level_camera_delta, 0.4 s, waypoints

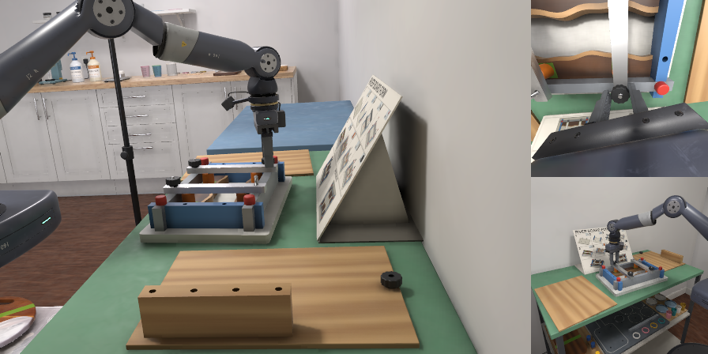R -13 283 1097, 0 100 -1, -9 1 100, 34. Base. Camera 379, -2 28 96, 100 7 0

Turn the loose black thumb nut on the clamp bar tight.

R500500500500595500485 B500500500
